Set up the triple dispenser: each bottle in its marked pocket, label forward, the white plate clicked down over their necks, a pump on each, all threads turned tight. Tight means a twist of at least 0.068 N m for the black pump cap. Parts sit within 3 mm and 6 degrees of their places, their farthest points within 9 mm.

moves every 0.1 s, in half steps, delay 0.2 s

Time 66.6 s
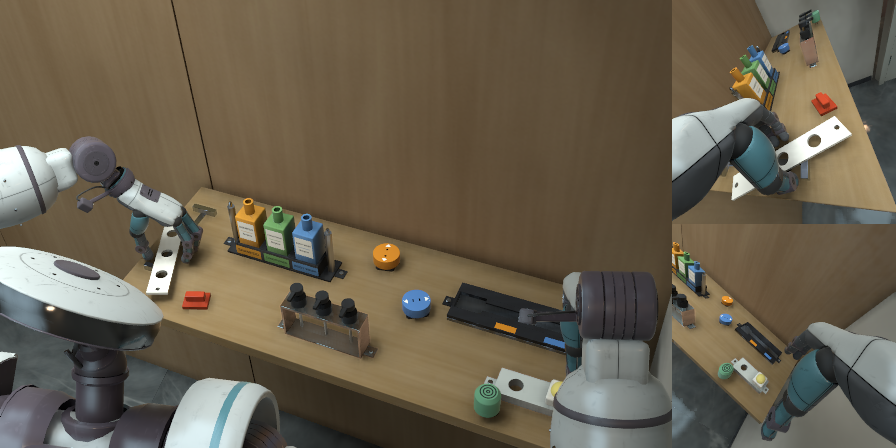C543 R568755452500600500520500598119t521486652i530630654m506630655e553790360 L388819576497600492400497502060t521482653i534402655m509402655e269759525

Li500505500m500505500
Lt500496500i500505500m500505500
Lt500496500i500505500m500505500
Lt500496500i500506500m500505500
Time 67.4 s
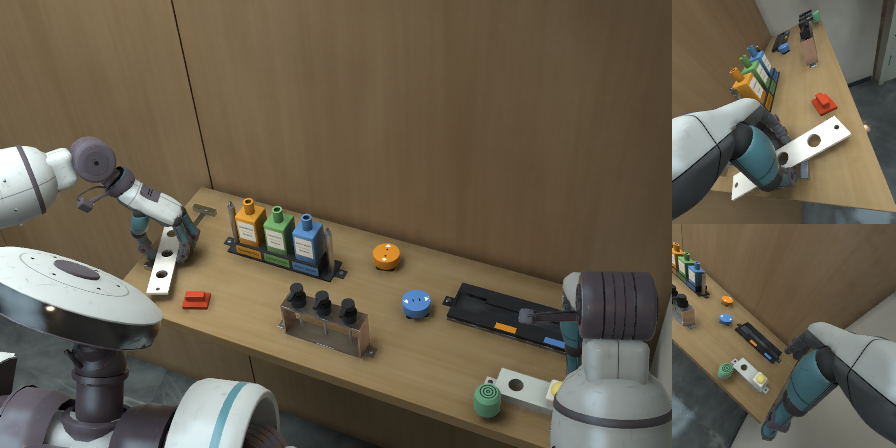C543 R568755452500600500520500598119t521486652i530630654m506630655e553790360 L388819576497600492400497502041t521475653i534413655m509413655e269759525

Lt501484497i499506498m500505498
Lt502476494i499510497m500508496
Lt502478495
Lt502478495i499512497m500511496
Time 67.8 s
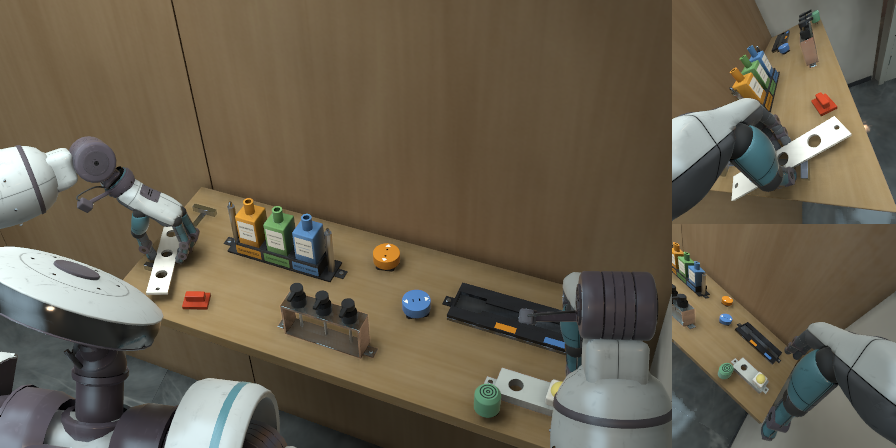C543 R568755452500600500520500598119t521486652i530630654m506630655e553790360 L388819576497600492400497502038t521473653i534414654m509414655e269759525

hold
hold
L500492500
L500482500
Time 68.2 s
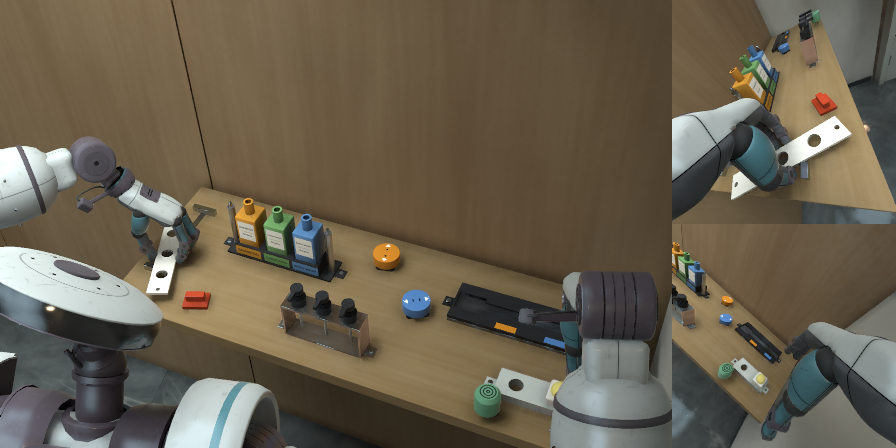C543 R568755452500600500520500598119t521486652i530630654m506630655e553790360 L388819576497600492400497502037t522472653i534415654m509414654e269759525

L500468500
L500460500
L500456500e499478498
L500460500
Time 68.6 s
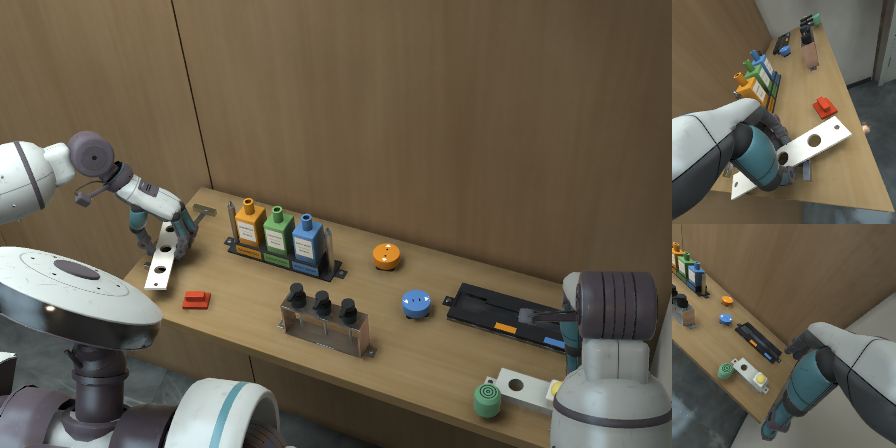C543 R568755452500600500520500598119t521486652i530630654m506630655e553790360 L388814576497600492400497502037t522472653i534415654m509414654e269758525

L500472500
L500484500
L500492500
hold
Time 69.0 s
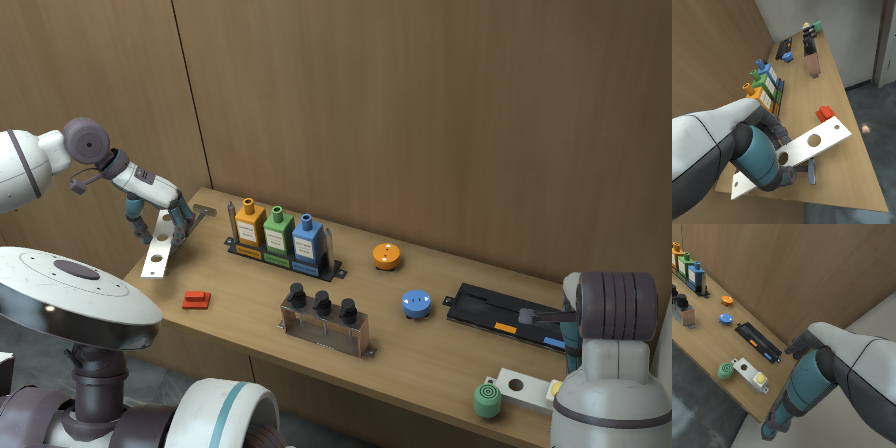C543 R568755452500600500520500598119t521486652i530630654m506630655e553790360 L388807576497600492400497502037t522472653i534415654m509414654e269754525

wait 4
Ri501500500
Ri502500500m502500500
Ri503500500m503500500
hold
hold
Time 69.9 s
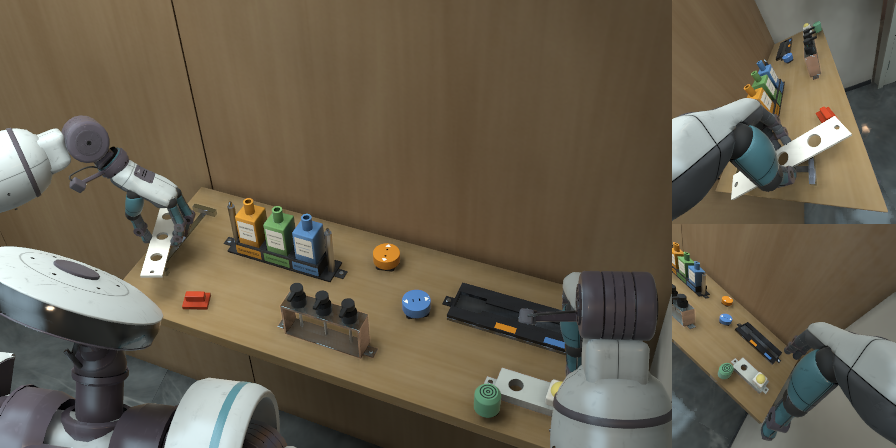C543 R568755452500600500520500598119t521486652i531629654m507630655e553790360 L388806576497600492400497502037t522472653i534415654m509414654e269754525

hold
Ri501500500
hold
Rt500503501i501494501m500497500 L500494500
Rt500506501i500490501m500493500 L500484500
Rt500510501i500488500m500490500 L500466500
Rt500511501i500489500m500489500 L500446500e502476499
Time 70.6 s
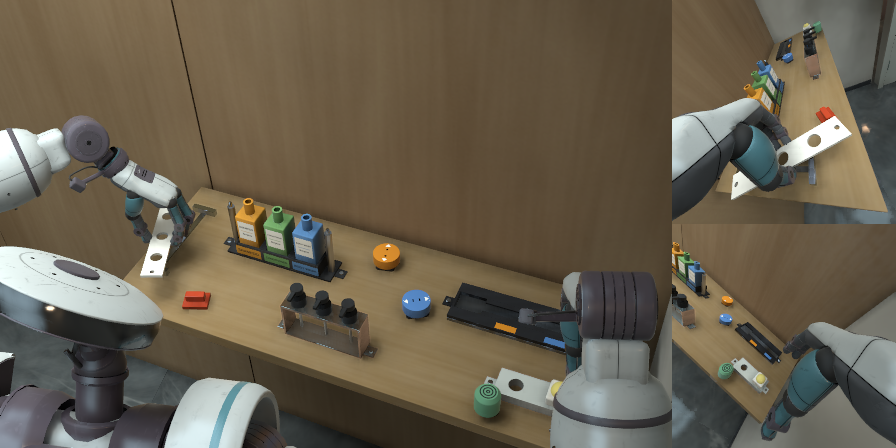C543 R568755452500600500520500598119t521487652i534628654m509630654e553790360 L388806576497600492400497502037t522472653i534415654m509414654e269754525

Rt500511500i500490500m500489500 L501432502e504468500
Rt500511500i500490500m500489500 L502428499e508472503
Rt500511500i500489500m500489500 L502430499e508474503
Rt500511500i500495500m501489500 L500430500e505474502
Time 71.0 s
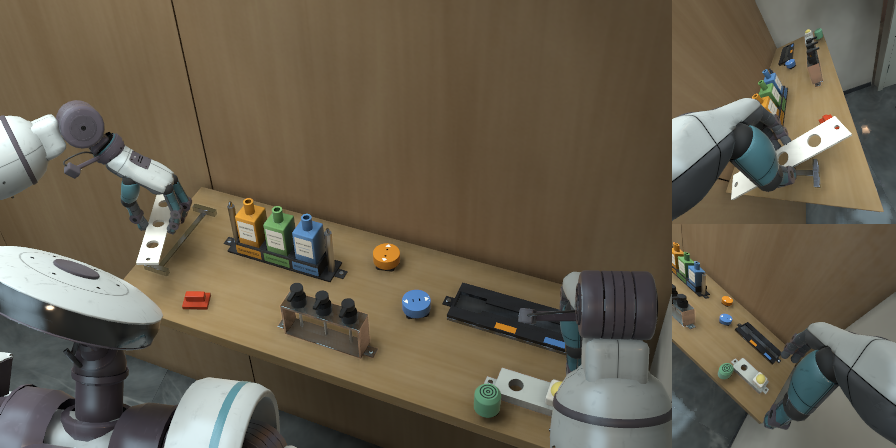C543 R568755452500600500520500598095t522499654i534613655m509617654e553790360 L388795576497600492400497502037t522472653i534415654m509414654e270750525

Rt500504500i500496500m501495500 L500428500e510470502
Rt500503500i500498500m500495500 L500428500e510470502
Rt500498500i500499500m500499500 L500426500e510472502
Rt500508500i500496500m500495500 L500428500e509470500
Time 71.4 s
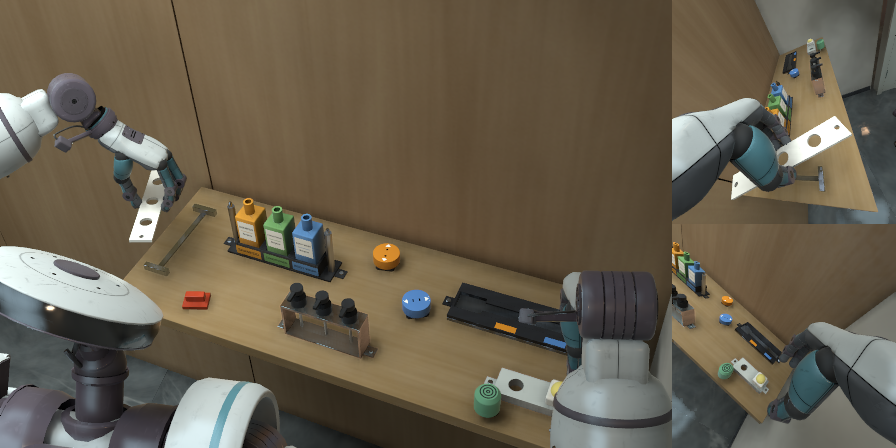C543 R568755452500600500520500598072t522512653i534604655m509604654e553790360 L388780576497600492400497502037t522472653i534415654m509414654e271744525

Rt499500500i500499500m500499500 L502430499498498501500
Rt500501500i500499500m500499500 L506430499496496502500t503478495i498511498m499511497
Rt500499500i500501500m500501500 L515440499490490502500
Ri500501500 L525458497480482505500
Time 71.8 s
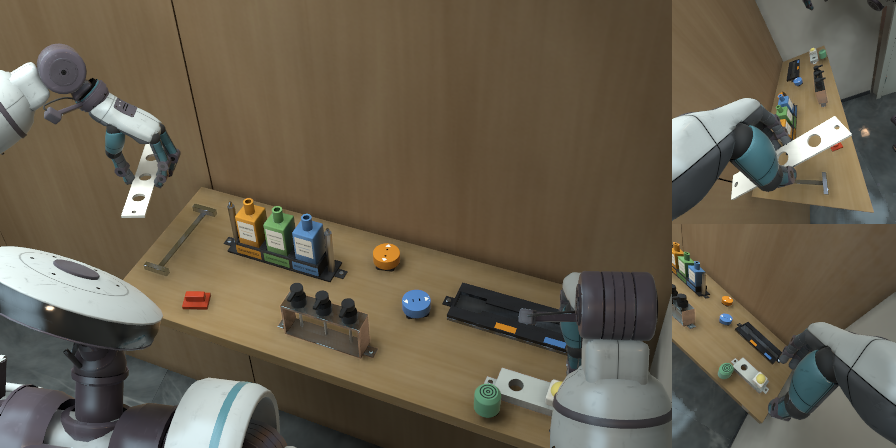C543 R568755452500600500520500598065t522515654i534601655m509601655e553790360 L388764576497600492400497501037t522472653i534415654m509414654e274738526

R497500504 L531474496476478505500e530472512
R495498509500502504500e502490499 L533484495473476504500
R486494518500502509500e502476490 L533488495475474503500
R475490527500504513500e506470499 L533490495474474501500
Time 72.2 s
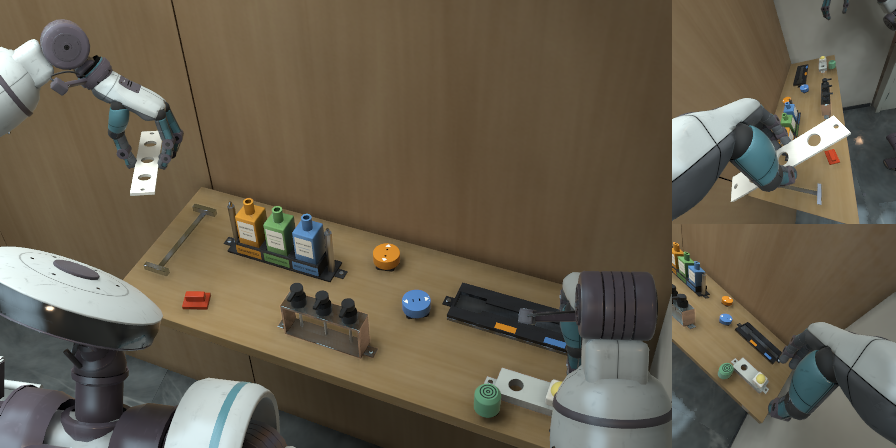C543 R567755452500600500520500598068t521514654i534602655m509602655e553790360 L393754574496598479401494491037t522472653i533414655m509415654e280732528

R465486539500506520500e513470514 L532490494473474499500
R455482554501508526500 L531488496474474497500
R449480564499510531500 L531492496474474497500
R442476569500510533500 L531490494474474497500
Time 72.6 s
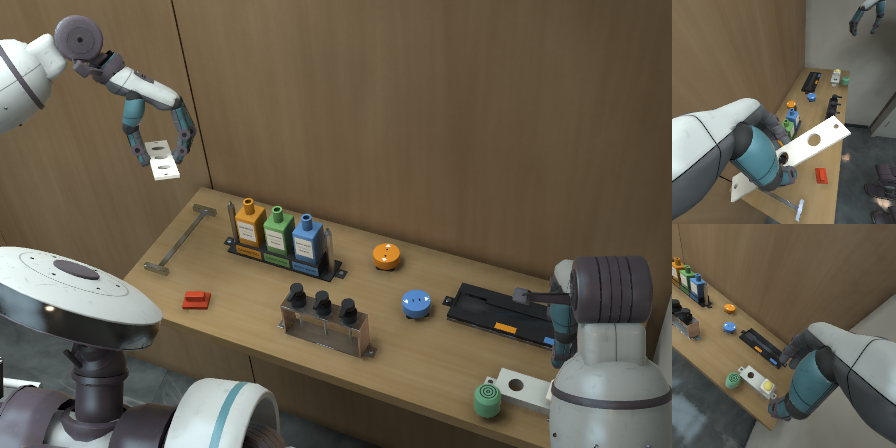C543 R562753458490599500523502597068t521514654i534602655m509602655e555784361 L401751572501591459404489473037t522472653i533414655m509415654e284729531

R440478570503510534500 L530492493473474495500
R439478568504510536500 L530490493474474492500
R439478568504512536500 L530490493474474492500e491502495
R439478571504512536500 L530492493475474490500
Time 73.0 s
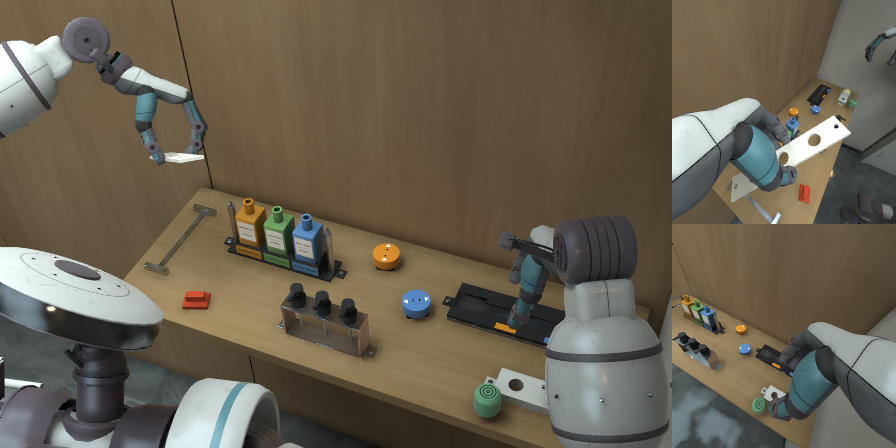C543 R549748473467594501529509595068t521514654i534602655m509602655e560777369 L408749571512581443411484458037t522472653i533414655m509415654e286730532

R439478571506512535500 L530492493475474490500
R438480569508512536500 L529492491474474488500
R438480569508512536500 L529490491476474487500t501479495i499512497
R439478568508512536500 L528490489478474486500
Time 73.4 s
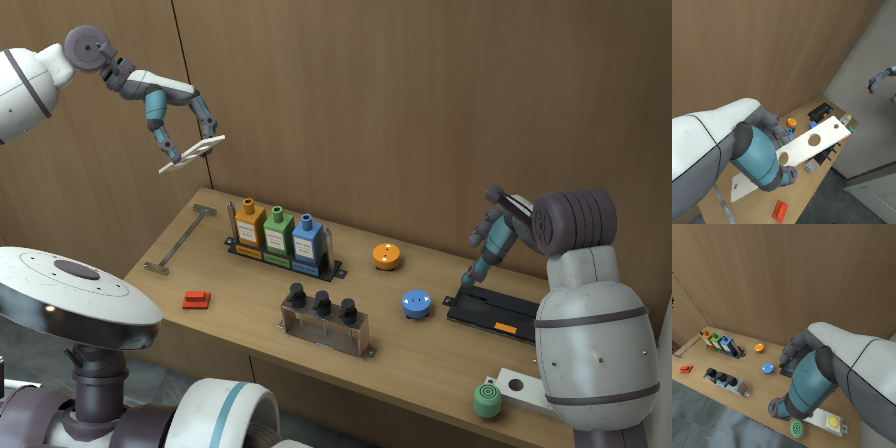C543 R535743488444582507534515593068t521514654i534602655m509602655e562771375 L415746569529568433419480445037t522472653i533414655m509415654e284732531

R438480569508512536500 L528492489479474483500e476508487
R436480570510512535500 L528494489479474483500e477514489
R435480568512512534500 L528492489479474483500e480530494
R437480568512512534500 L528492489480474481500e480532494
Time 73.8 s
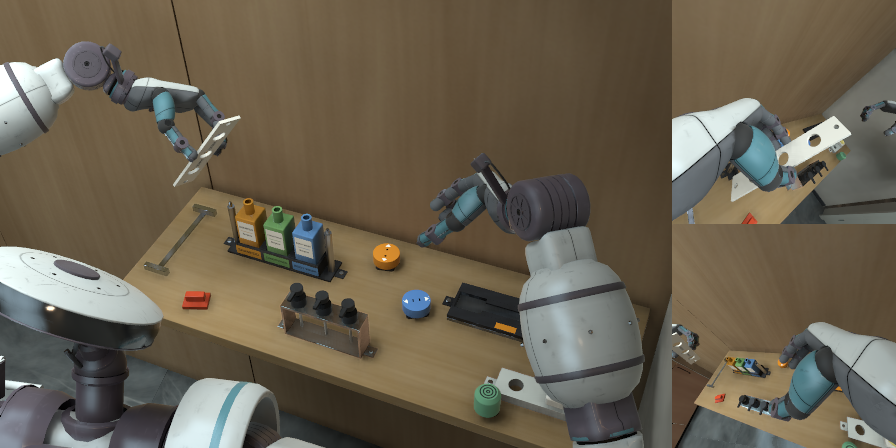C543 R520737504425565516537520591068t521514654i534602655m509602655e564767380 L423744566549552430428478434037t522472653i534415655m509415654e281734530

R435480568512512534500 L530492488480474481500
R435482568512512534500 L529492486482474480500
R435482568514512535500 L529492486483472479500
R436482570514512535500 L530494488483472477500
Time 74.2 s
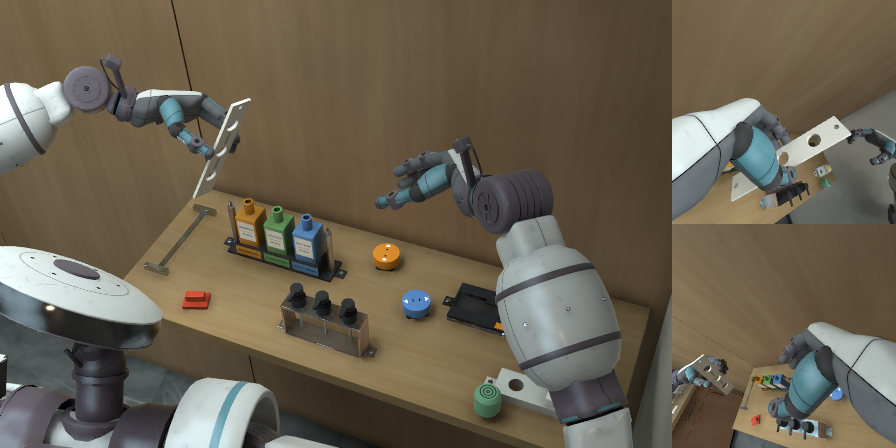C543 R506732520414543526539524589068t521514654i534602655m509602655e565764385 L430741564567534434439475425037t522472653i534415655m509415654e276739528

R432482567514512533500 L529494486485476478500
R429484569514512529500 L527494487486478480500
R423486565512510525500 L524494489490480483500
R417488559509508520500 L518496491493484486500
